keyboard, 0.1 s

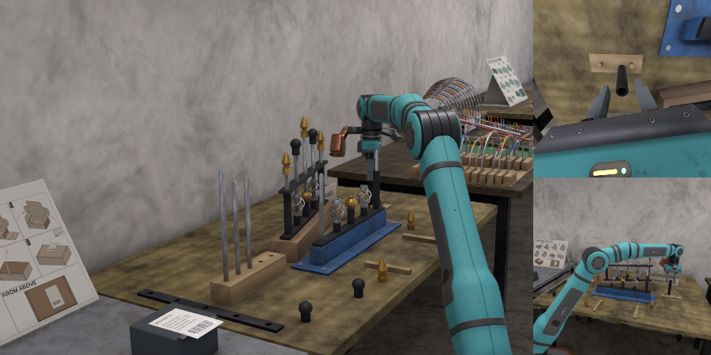R 329 524 2180, 0 100 -1, -32 -1 -95, 43. Base. Camera 1410, -1 23 97, 100 3 0

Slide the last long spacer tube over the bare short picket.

-
